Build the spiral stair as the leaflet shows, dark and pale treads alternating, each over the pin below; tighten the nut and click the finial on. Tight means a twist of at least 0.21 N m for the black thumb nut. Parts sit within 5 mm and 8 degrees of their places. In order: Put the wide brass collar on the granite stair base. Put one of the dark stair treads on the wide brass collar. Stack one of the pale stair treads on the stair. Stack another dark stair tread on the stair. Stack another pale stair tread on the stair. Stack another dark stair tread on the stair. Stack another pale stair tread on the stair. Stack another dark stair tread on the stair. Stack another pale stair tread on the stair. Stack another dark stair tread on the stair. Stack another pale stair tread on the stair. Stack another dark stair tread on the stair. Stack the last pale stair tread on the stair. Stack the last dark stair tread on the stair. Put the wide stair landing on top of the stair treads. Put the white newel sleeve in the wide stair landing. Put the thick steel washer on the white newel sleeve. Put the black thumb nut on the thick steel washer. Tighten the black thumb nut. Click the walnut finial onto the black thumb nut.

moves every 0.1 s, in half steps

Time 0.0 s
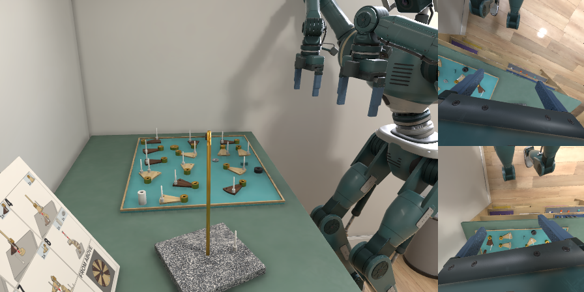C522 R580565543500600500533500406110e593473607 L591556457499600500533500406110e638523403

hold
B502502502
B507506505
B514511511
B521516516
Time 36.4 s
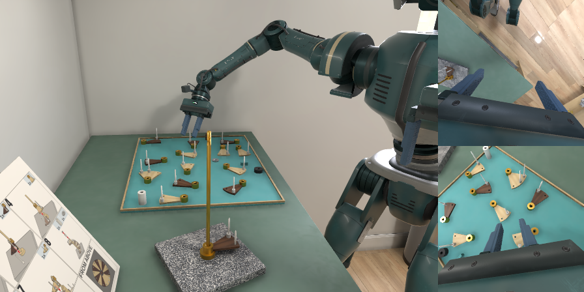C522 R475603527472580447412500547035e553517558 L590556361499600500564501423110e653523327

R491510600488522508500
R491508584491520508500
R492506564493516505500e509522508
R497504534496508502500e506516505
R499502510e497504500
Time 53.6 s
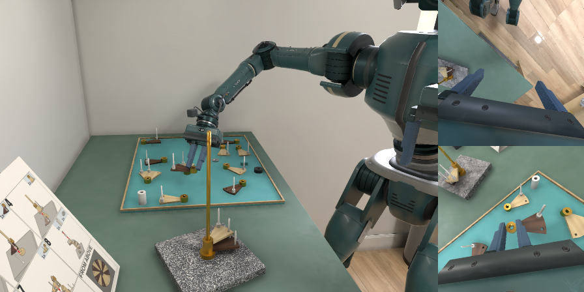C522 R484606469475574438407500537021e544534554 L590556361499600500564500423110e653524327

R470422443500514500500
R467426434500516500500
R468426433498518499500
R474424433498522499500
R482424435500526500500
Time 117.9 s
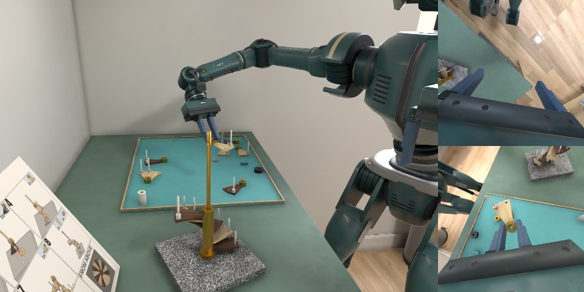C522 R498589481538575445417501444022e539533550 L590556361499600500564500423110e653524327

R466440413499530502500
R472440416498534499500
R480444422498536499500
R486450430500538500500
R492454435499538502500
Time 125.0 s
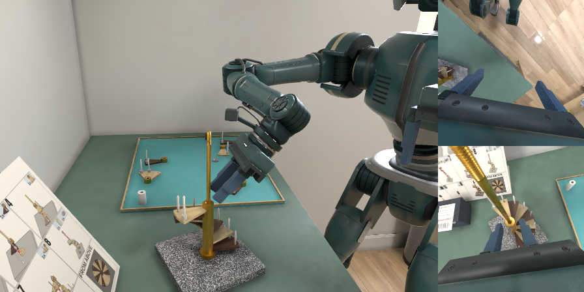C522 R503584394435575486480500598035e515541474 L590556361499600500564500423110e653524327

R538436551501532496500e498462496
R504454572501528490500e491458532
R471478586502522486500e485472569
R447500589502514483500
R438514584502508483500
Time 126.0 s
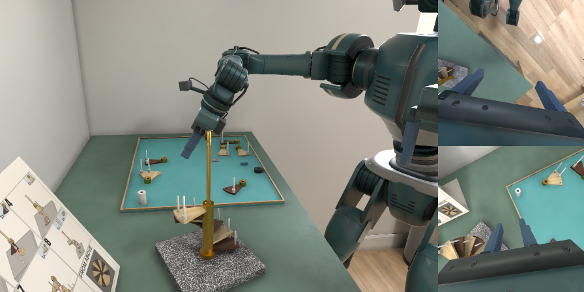C522 R481582439452588503507500600035e515536509 L590556361499600500564501423110e653525327

R456524594500512497500
R460526595500514500500
R465528596500516503500
R469528600502518504500
R474530601502518507500
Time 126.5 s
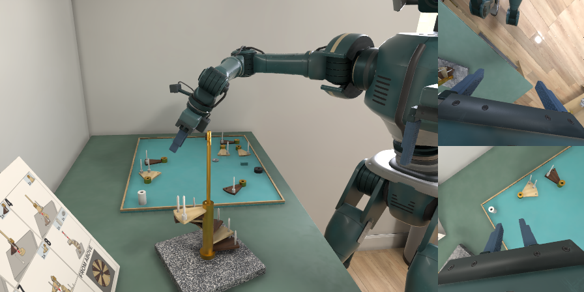C522 R472590465452587510522500598035e522537529 L590556361499600500564501423110e653525327

R476532601502520510500
R481532602504522511500
R484532602505522512500
R488534603505522512500
R491534603507522514500
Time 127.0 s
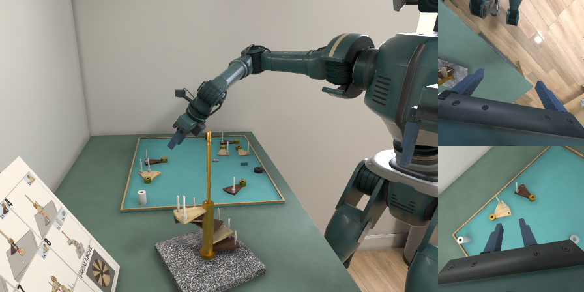C522 R467599494446581524541500591035e532537543 L590556361499600500564500423110e653525327

R492534601508522515500
R494528584507520514500
R496522566505516510500
R498510536503508505500
hold
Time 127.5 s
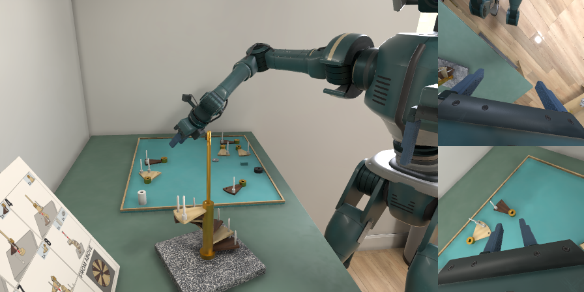C522 R466605511443574535553500585035e537535548 L590556361499600500564500423110e653525327

R500500500
hold
R497504500
R484520510
R470540519
R461554527
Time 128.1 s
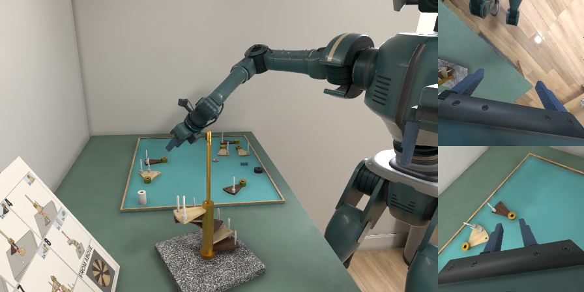C522 R461611514443574535553500585035e536536547 L590556361499600500564500423110e653525327

R458556527
R464548524e483512480
R472538518e483508480
R480528511
R485518508
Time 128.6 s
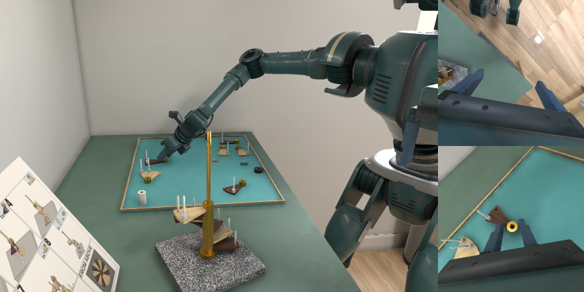C522 R453622519443574535553500585035e531540542 L590556361499600500564500423110e653524327

R493508505
R499502502
hold
hold
R500500500500500500465
hold
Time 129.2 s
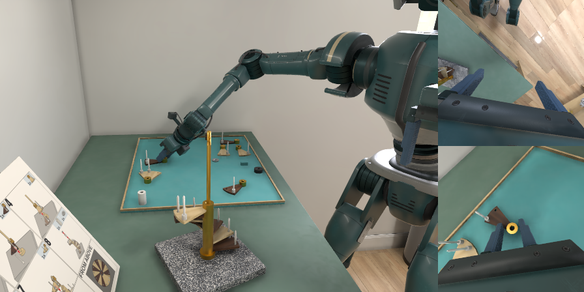C522 R452622520443574535553500585028e531540541 L590556361499600500564500423110e653524327

hold
hold
hold
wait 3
R500468500
R501434496500498500500
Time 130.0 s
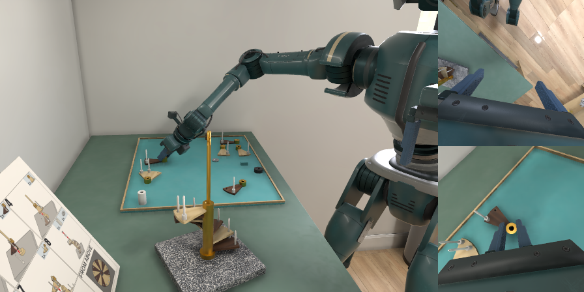C522 R452620520443574535553500585022e532539542 L590556361499600500564500423110e653524327

R507414480498494496500
R512410458497488492500
R520422433495480488500
R526436414492472485500
R528440406493470484500
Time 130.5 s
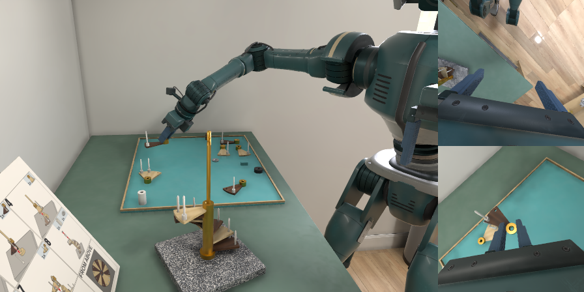C522 R457598506445580523539500592022e535535547 L590556361499600500564500423110e653524327

R530442404493470484500
R530444404495472485500
R528442406497474485500
R528442406498474487500
R530442407498476490500e467492461
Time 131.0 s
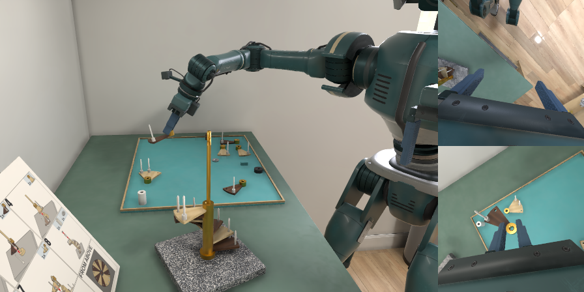C522 R465582480453588507514500599022e530535540 L590556361499600500564500423110e653524327

R530442407500480494500e467488456 Le499498502
R530442407500482500500
R529444408500484503500
R527442407499486507500
R527442407499488510500
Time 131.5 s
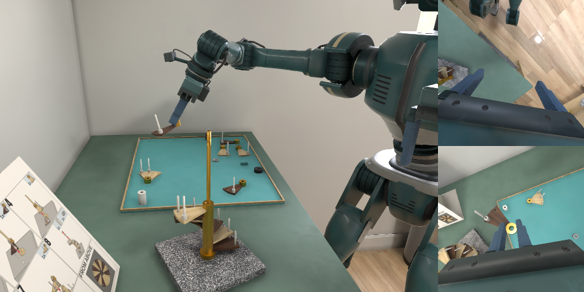C522 R473566454452588499497500600022e520532526 L590556361499600500564500423110e653524327

R527440407500490513500
R529442408500492516500
R529442408497492519500e480472425
R528446406496492517500
R528452406498492514500
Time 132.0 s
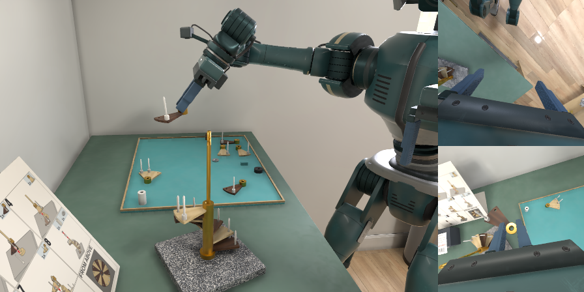C522 R481550429440580493489500599022e514526505 L590556361499600500564500423110e653524327

R531460400500490513500
R531470397498490511500
R533482394498490509500
R533492397499490504500
R527500410499490502500
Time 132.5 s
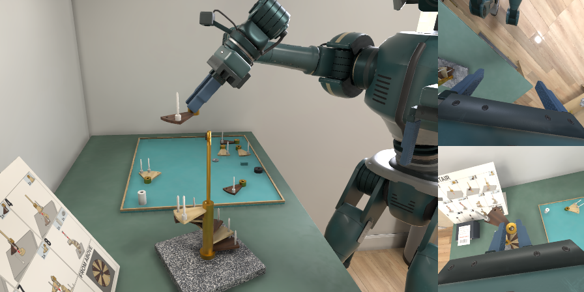C522 R490543401435575487480499598022e514521479 L590556361499600500564500423110e653524327

R520504430499490502500
R511504462
hold
hold
hold
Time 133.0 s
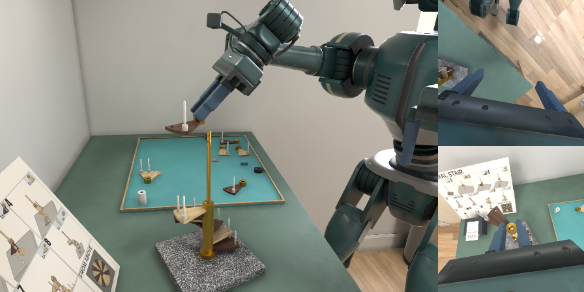C522 R492544391435574484476500597022e516521472 L590556361499600500564500423110e653524327

hold
hold
R511502502
R519504503
R520506501498498499500
R514510502
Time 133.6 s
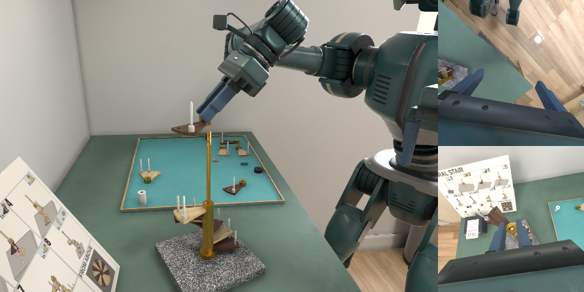C522 R496545391435574483475500597022e516522472 L590556361499600500564500423110e653524327

R509512502
R503510500
R500508500
R500510500
R500510500
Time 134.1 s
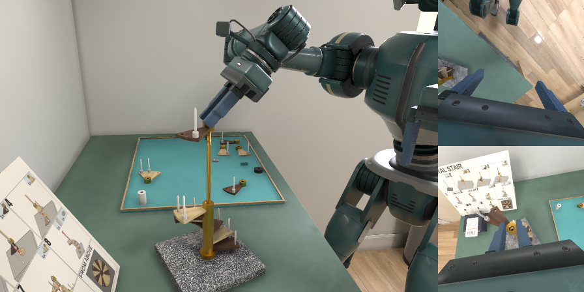C522 R497548392435574483475501597022e516523473 L590556361499600500564500423110e653524327

R500510500
R500514500
R500520500
R500526500
R500534500
